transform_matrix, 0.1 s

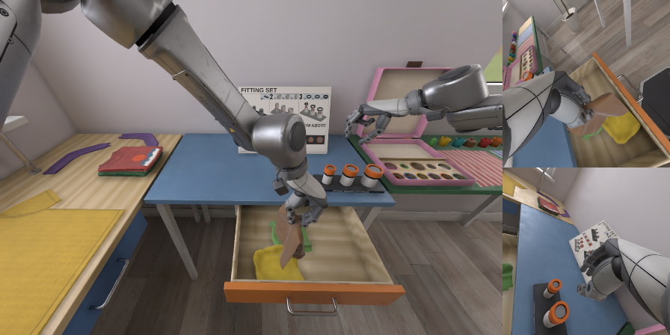R 664 -335 967, 16 19 -97, 63 74 24, 26, tips 15 30 134, 25 72 135, 7 72 135, -10 44 71. L 421 -110 869, 0 24 -97, 0 97 24, 0, tips 18 -45 132, 25 -61 134, 6 -60 134, -11 -47 61. Base. Head 0 38. Camera 141 -2 1256, 79 0 -62, 0 -100 0
right matrix: -0.761 0.629 0.159 0.664 0.649 0.738 0.185 -0.335 -0.001 0.244 -0.970 0.967; gripper: 0.026; thumb: 0.015 0.030 0.134; index: 0.025 0.072 0.135; middle: 0.007 0.072 0.135; ring: -0.010 0.044 0.071
left matrix: -1.000 0.005 0.003 0.421 0.005 0.970 0.241 -0.110 -0.001 0.241 -0.970 0.869; gripper: 0.000; thumb: 0.018 -0.045 0.132; index: 0.025 -0.061 0.134; middle: 0.006 -0.060 0.134; ring: -0.011 -0.047 0.061
base: 0.000 0.000 0.000
head: 0.001 0.663

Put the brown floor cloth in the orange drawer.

right thumb: 0.015 0.029 0.134; index: 0.025 0.071 0.135; middle: 0.007 0.071 0.135; ring: -0.011 0.043 0.071
left matrix: -1.000 0.005 -0.001 0.411 0.005 0.961 0.277 -0.115 0.002 0.277 -0.961 0.852; thumb: 0.018 -0.049 0.130; index: 0.025 -0.059 0.133; middle: 0.007 -0.058 0.133; ring: -0.011 -0.047 0.060
